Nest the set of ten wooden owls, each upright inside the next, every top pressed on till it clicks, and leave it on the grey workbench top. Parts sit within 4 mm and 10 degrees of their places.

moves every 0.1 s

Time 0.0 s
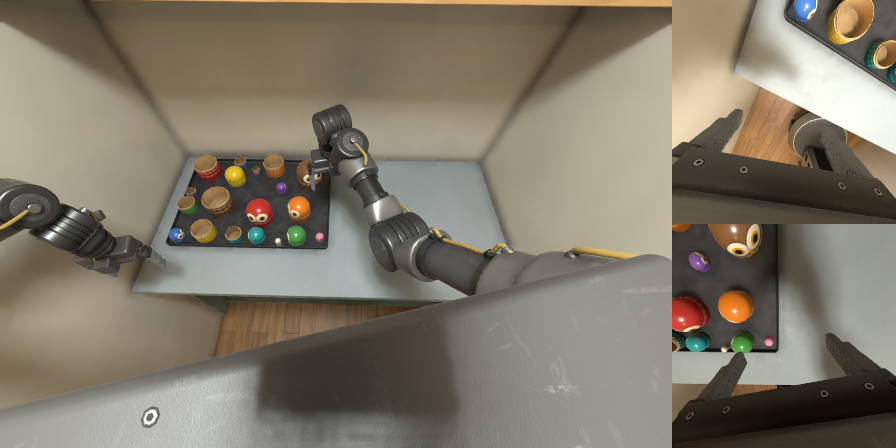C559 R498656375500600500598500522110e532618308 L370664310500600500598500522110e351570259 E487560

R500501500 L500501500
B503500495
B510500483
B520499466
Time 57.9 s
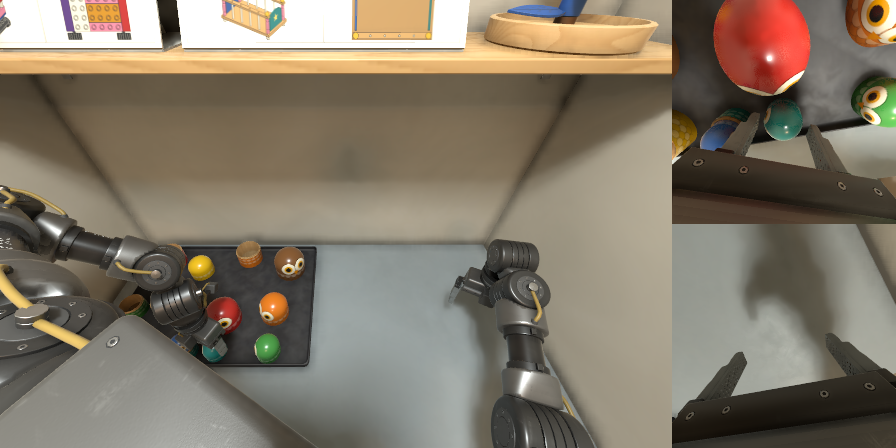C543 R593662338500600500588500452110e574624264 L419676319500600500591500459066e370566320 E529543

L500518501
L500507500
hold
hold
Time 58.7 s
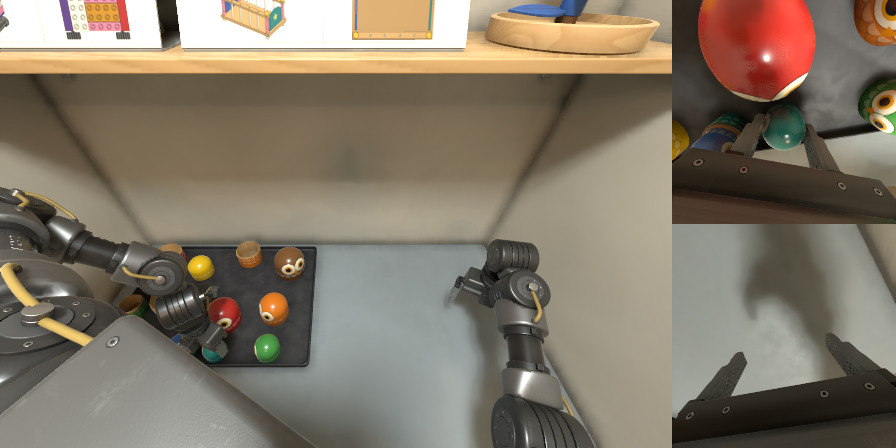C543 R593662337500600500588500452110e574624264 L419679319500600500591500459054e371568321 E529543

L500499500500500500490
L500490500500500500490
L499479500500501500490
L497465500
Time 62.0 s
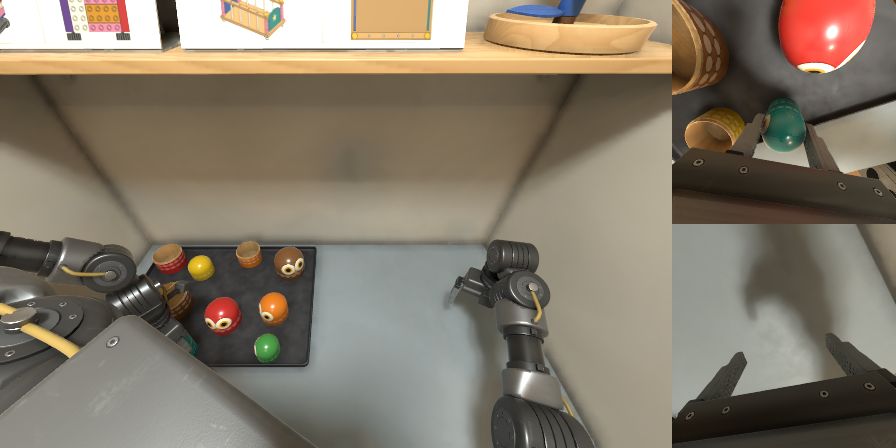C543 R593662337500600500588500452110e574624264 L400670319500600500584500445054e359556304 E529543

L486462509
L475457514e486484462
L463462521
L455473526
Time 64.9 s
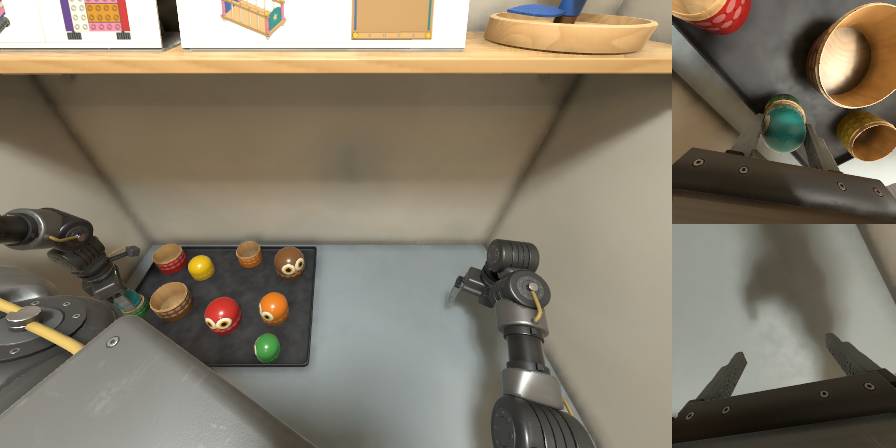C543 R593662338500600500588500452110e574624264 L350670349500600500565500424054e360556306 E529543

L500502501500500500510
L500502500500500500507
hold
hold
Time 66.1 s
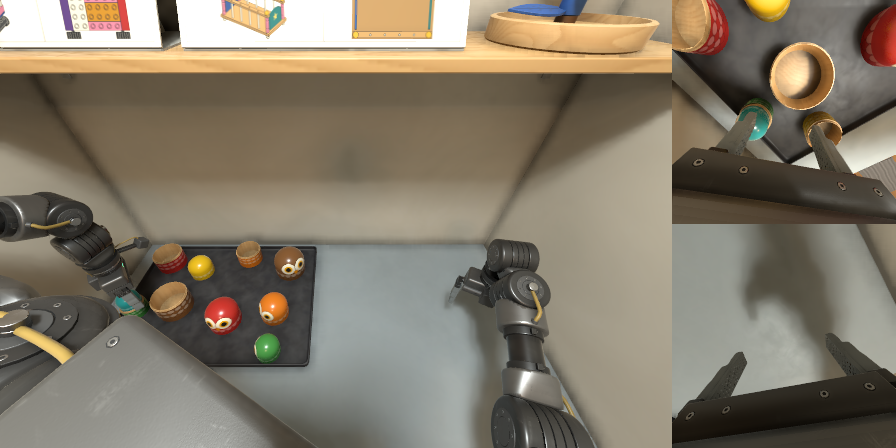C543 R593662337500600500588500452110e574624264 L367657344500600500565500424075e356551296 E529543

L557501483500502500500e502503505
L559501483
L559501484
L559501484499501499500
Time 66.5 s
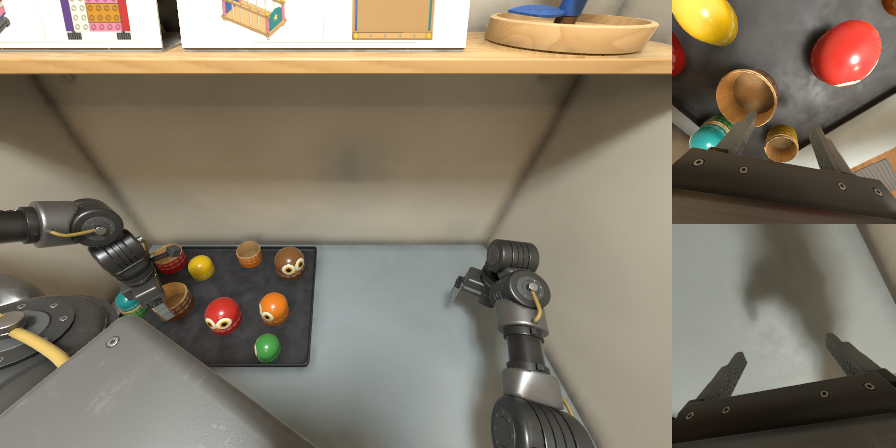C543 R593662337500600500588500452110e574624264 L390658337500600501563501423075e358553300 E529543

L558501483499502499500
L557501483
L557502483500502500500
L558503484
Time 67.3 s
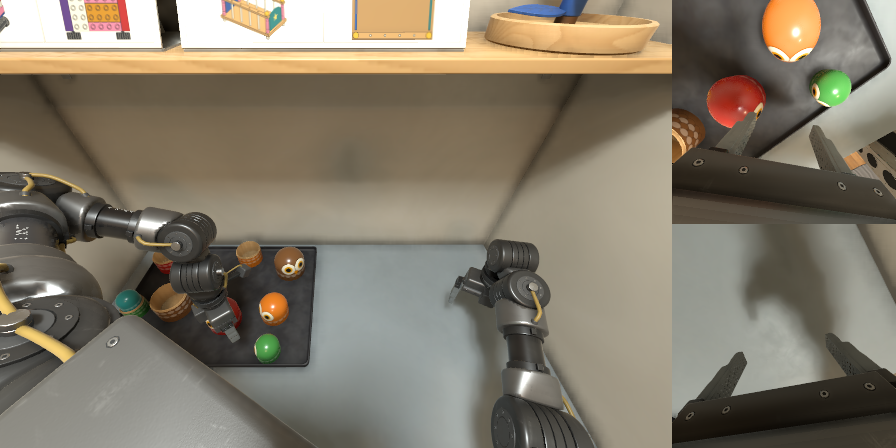C543 R593662337500600500588500452110e574624264 L436659324500600500560500420075e380567331 E529543

L554511484500501500500e568518549
L543516487e559515536
L529518492e544510523
L514514495e523507510
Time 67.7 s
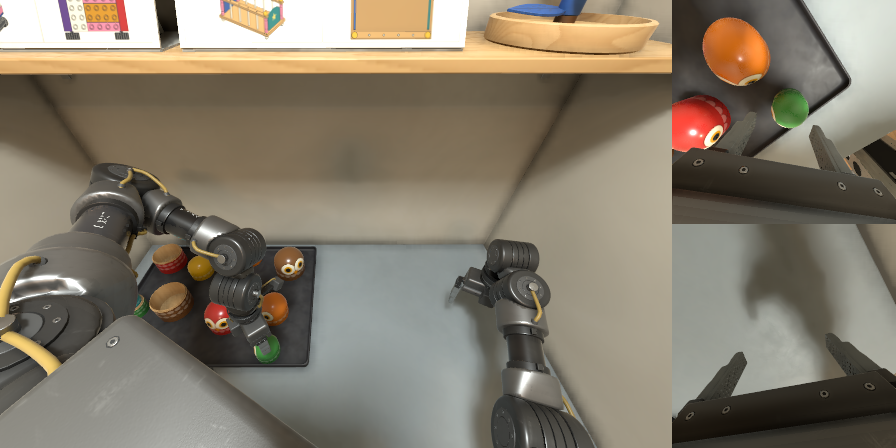C543 R592662337500600500588500452110e574624264 L453665319500600500559501419075e403574346 E529543

L505508498e508504503
Le500500500
hold
hold
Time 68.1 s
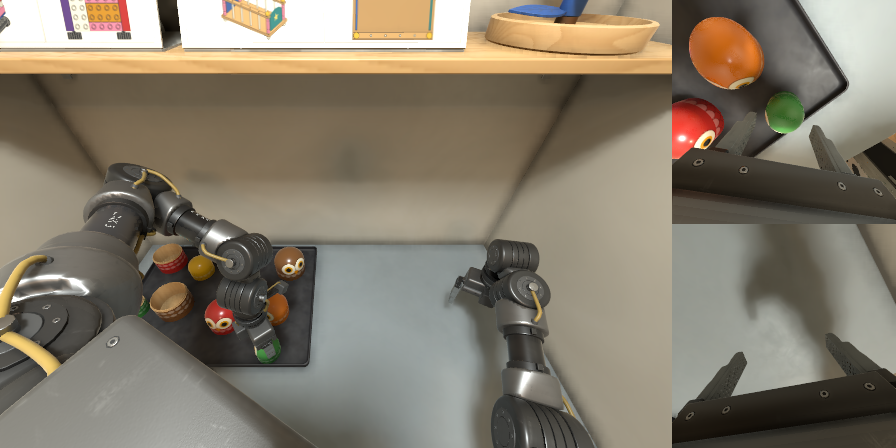C543 R593662337500600500588500452110e574624264 L455667319500600500559500419075e406574347 E529543

L500514500
L501527500
L500529499
L500522500
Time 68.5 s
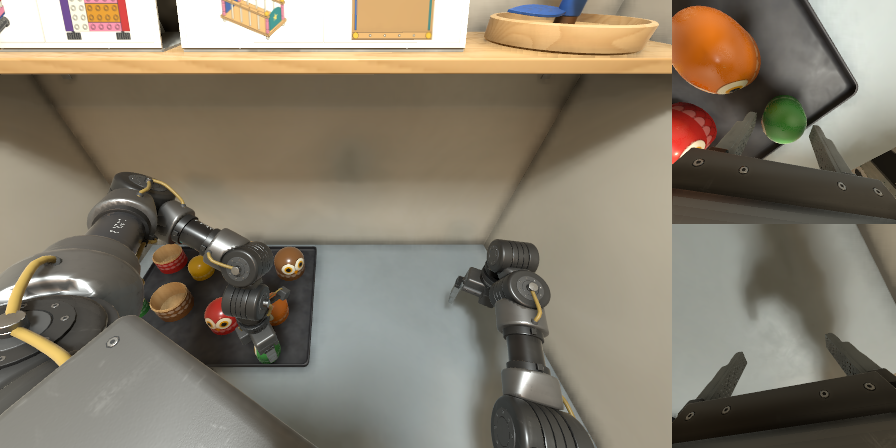C543 R593662337500600500588500452110e574624264 L455674319500600500559500419075e406579346 E529543

L500515500
L500510500
L500505500
hold
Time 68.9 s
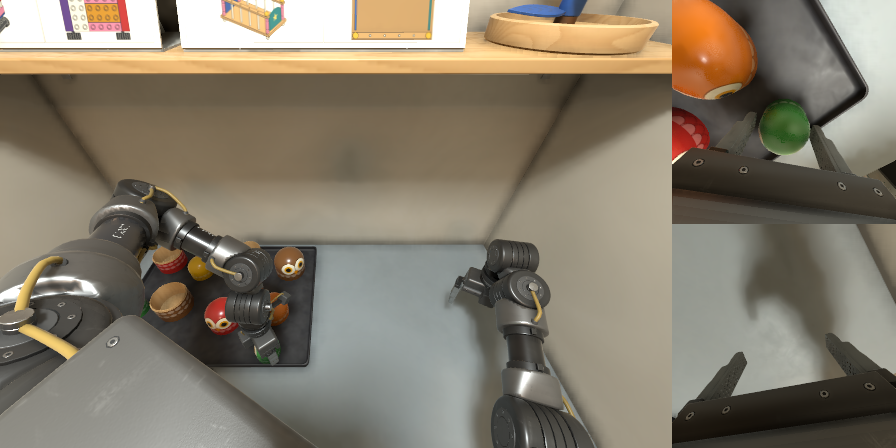C543 R593662337500600500588500452110e574624264 L454679319500600500559500419075e405582345 E529543

hold
L500501499500500500460
L501501499500500500460
L501501499500500500460
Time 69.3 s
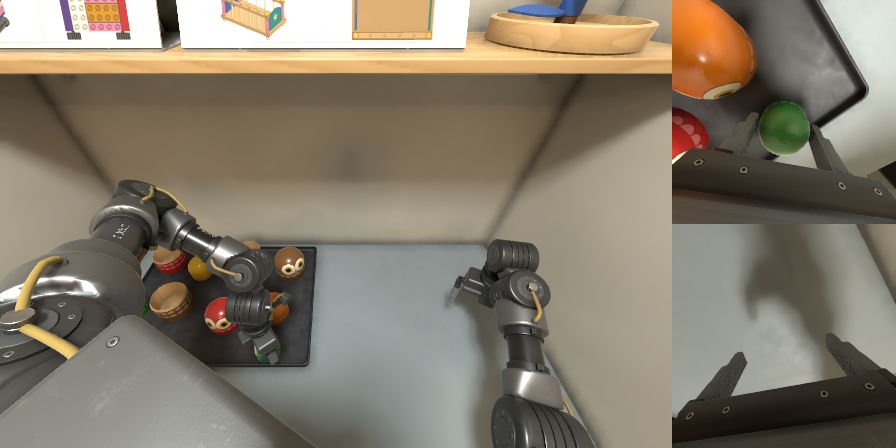C543 R593662337500600500588500452110e574624264 L455679319500600500559500419064e405582345 E529543

L500501500500500500460
L500501500500500500490
L500501500500500500490
L500498500500500500490
L500487500
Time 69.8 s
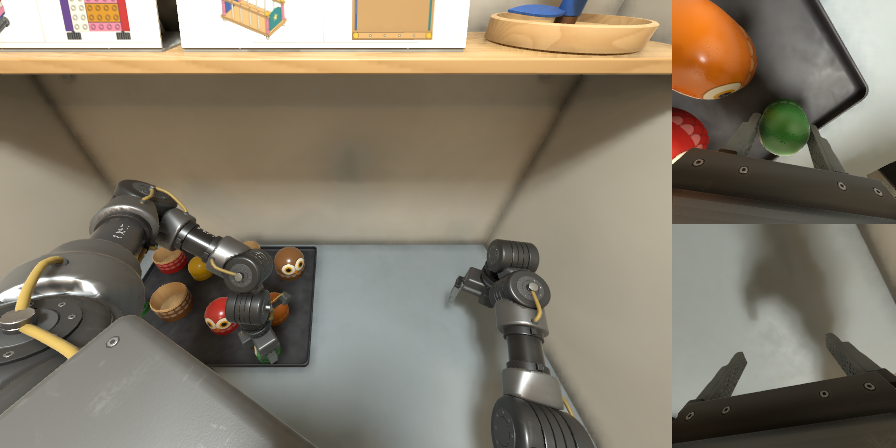C543 R593662337500600500588500452110e574624264 L455678319500600500559500419063e405582345 E529543

L498474500
L492462502
L482456505
L469460509
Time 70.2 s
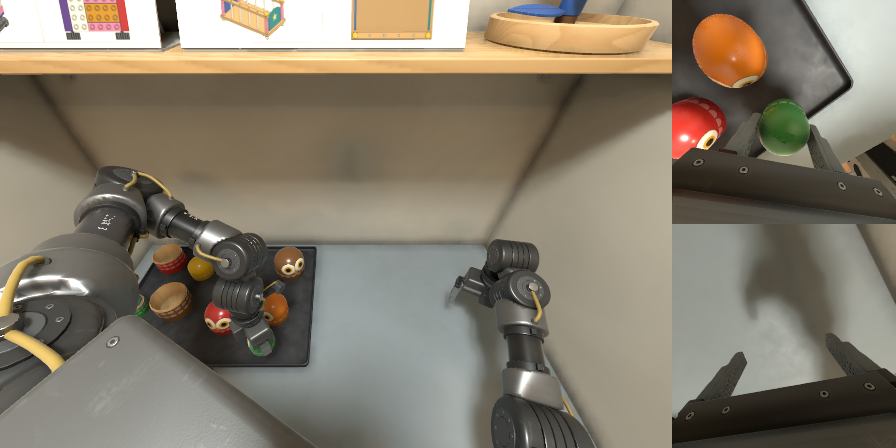C543 R593662337500600500588500452110e574624264 L451665320500600500559500419063e400573345 E529543

L458468511
L450477513500499500500
L446482514
L446487515500498500500
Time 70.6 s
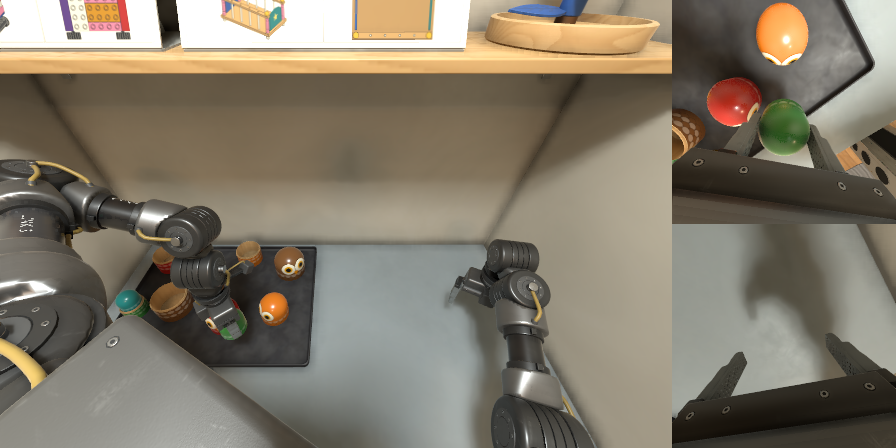C543 R593662337500600500588500452110e574624264 L433654325501600500560500420063e377562329 E529543

L447490515
L446493515
L445495516500499501500
Re500500501 L444498516500498501500e476495455
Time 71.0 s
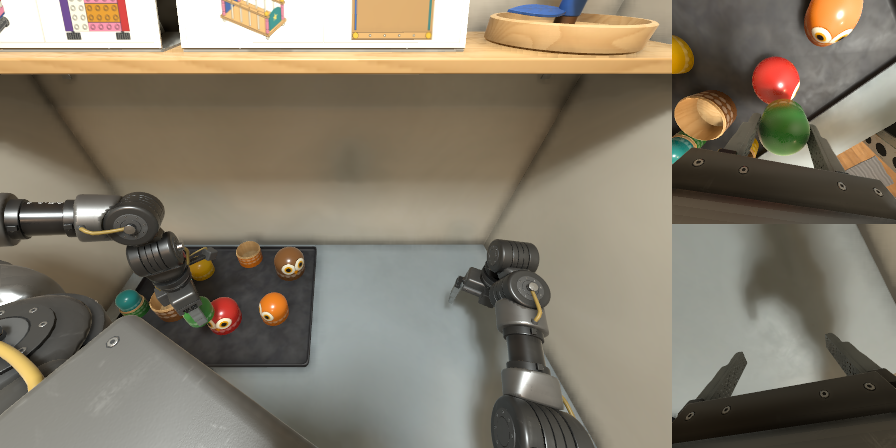C543 R593662337500600500588500452110e574624264 L412650331501600500561499421063e362556308 E529543

L444499516
L445501515
L444501515500499501500
L445501515501498501500
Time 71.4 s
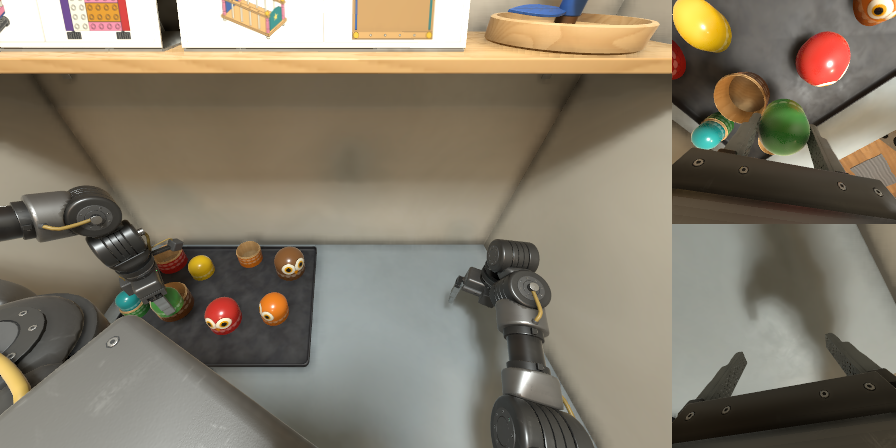C543 R593662337500600500588500452110e574624264 L390650337500600499563499422063e356555295 E529543

L445500516e495499485
L445501516500499500500e497502491
L445501515500499500500
L446501515
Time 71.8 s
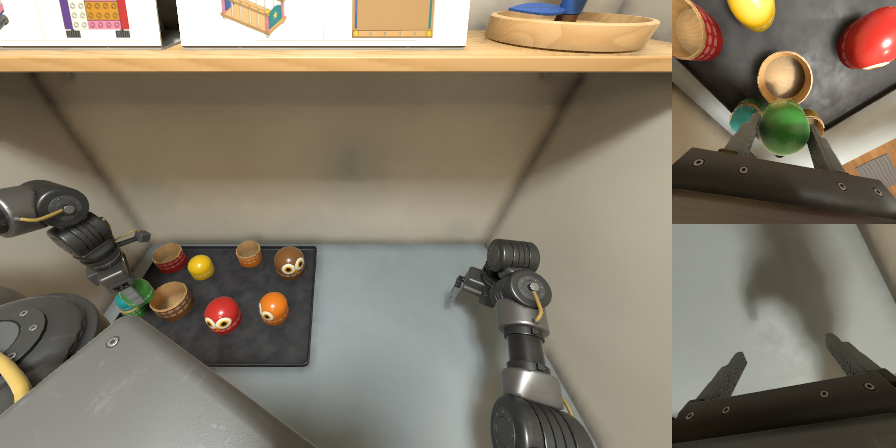C543 R593661337500600500588500452110e574624264 L367649343501600500564499423063e354554290 E529543

L449502515500499501500
L459508512
L472513509
L486512504501500501500
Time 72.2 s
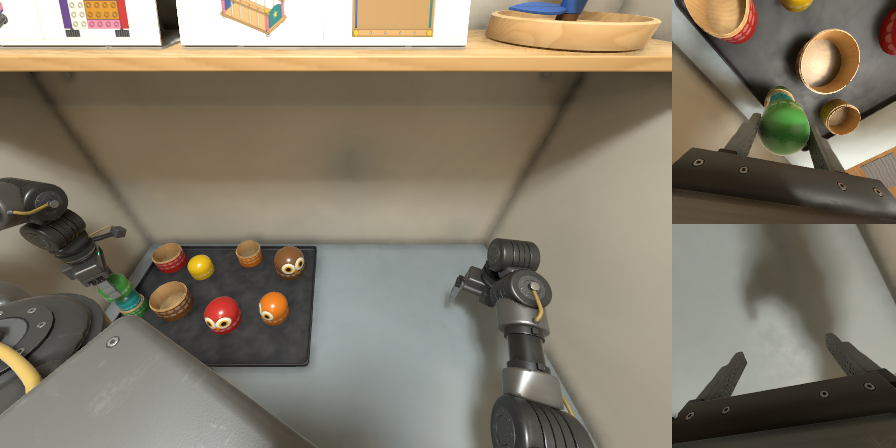C543 R593661337500600500588500452110e574624264 L351652348501600499565499424063e356554294 E529543

L495507502
hold
hold
hold
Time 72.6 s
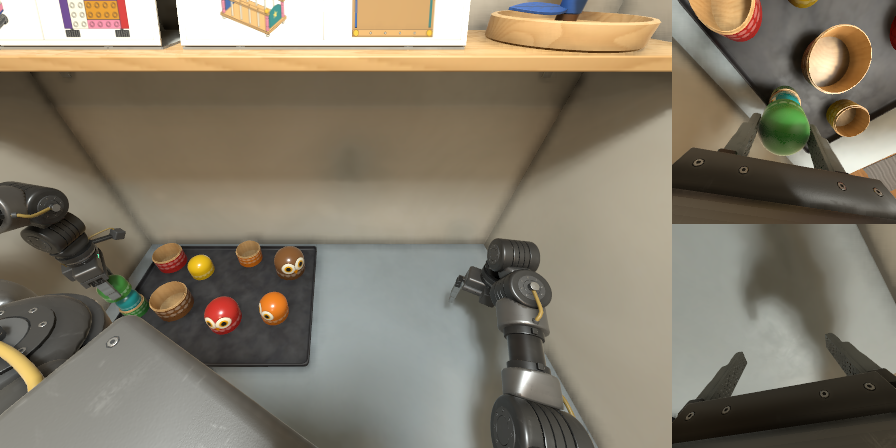C543 R593661337500600500588500452110e574624264 L349653348500600500565500424063e356554295 E529543

hold
L502516500
L504531500
L503534500
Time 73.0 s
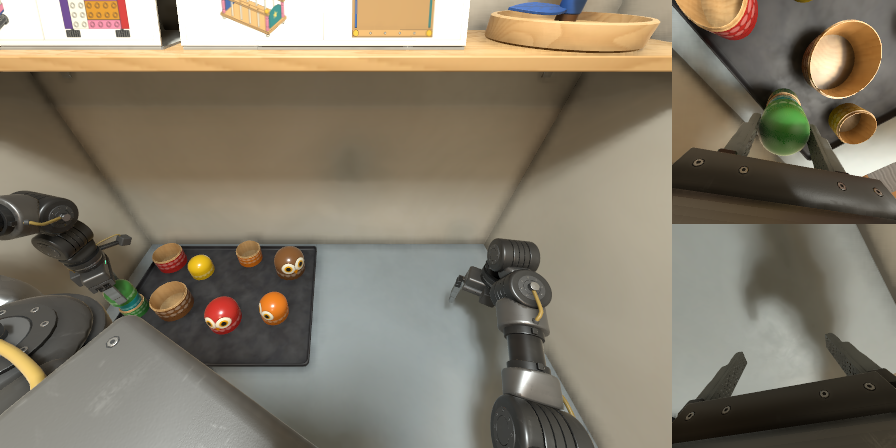C543 R593661338500600500588500452110e574624264 L350661349500600500565500424063e357555298 E529543

L501526501
L500518500
L500514499
L500514500
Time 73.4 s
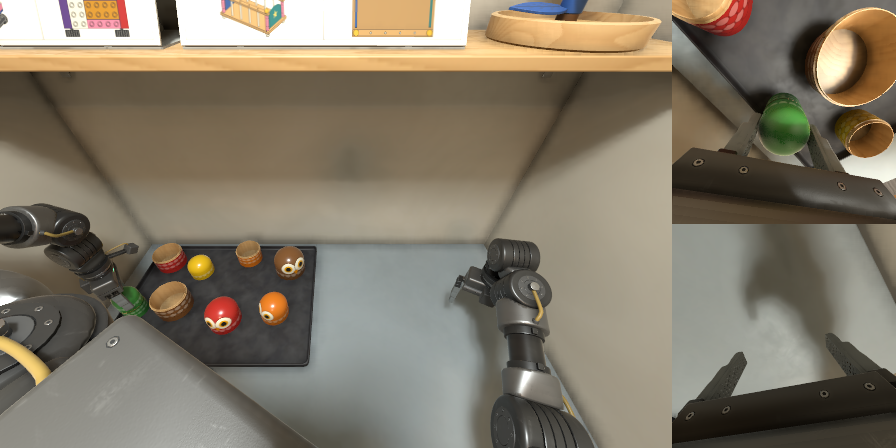C543 R593661337500600500588500452110e574624264 L350668349500600500565500424063e359557302 E529543

L501515500
L501513500
L500512500
hold
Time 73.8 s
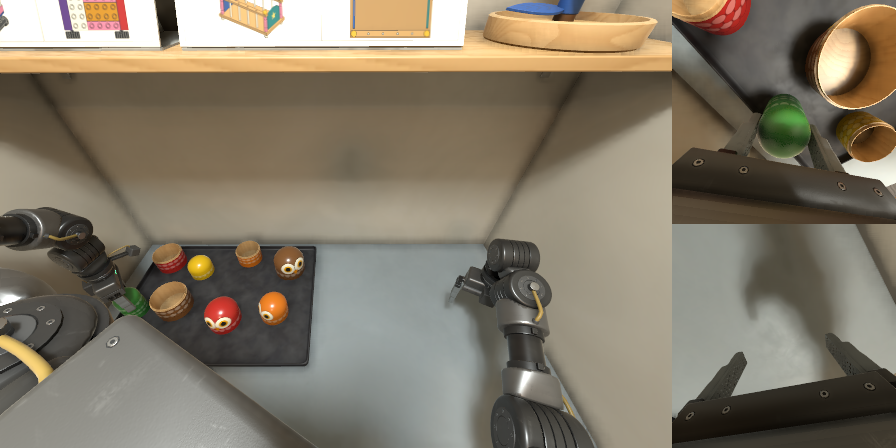C543 R592662338500600500588500452110e574624265 L350669349500600501565501424063e359557305 E529543

hold
hold
L500496500
L501483499
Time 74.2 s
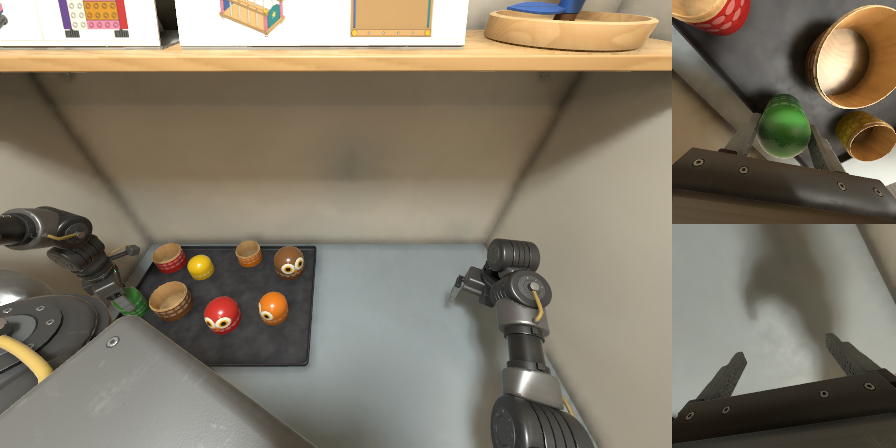C543 R593661337500600500588500452110e574624264 L350668349500600501565500424063e359557303 E529543

L504466494
L510456487
L518456477e486490461
L524465471e488494460
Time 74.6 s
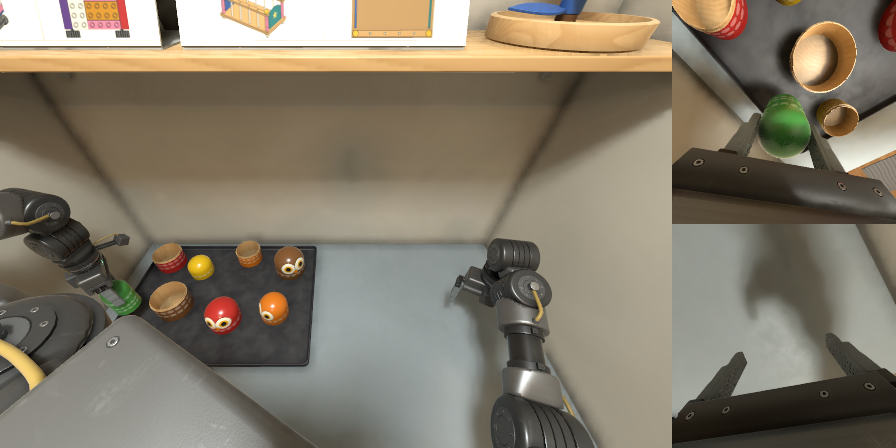C543 R593662338500600500588500452110e574624264 L355652343500600501565501424063e354553292 E529543

L528480465
L530492462
L532499460
L532503462
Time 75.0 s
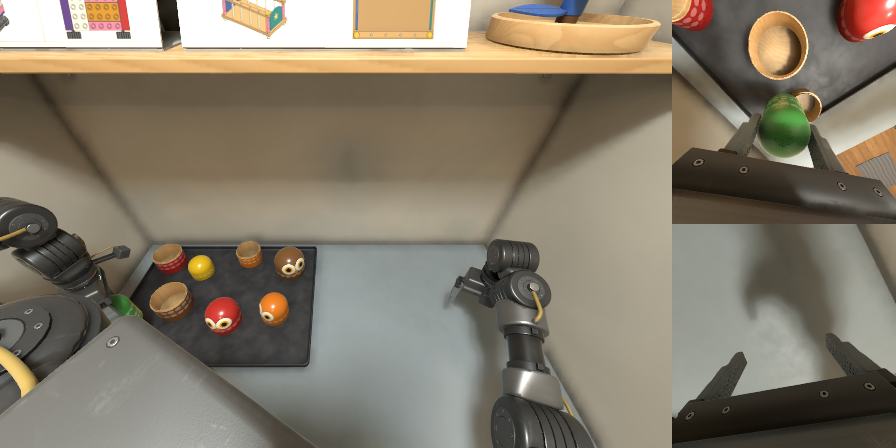C543 R593662337500600500588500452110e574624264 L367649328500600501565501424063e352552277 E529543

L525510470
L515516482
L506514492e500507499
L502508498e500505500
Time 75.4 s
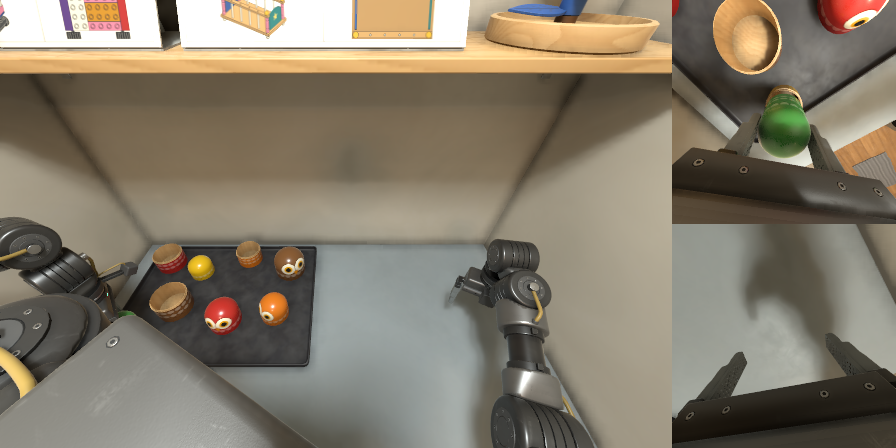C543 R593662337500600500588500452110e574624264 L372654321500600500565500424063e351552274 E529543

hold
hold
hold
hold
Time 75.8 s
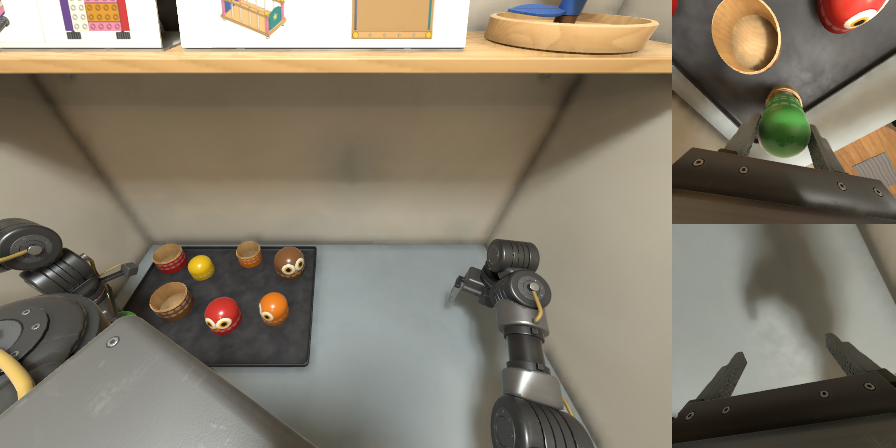C543 R593662337500600500588500452110e574624264 L372654321500600500565500424063e351553274 E529543

hold
L500507500
L501513500500498500500
L501520500500492500500
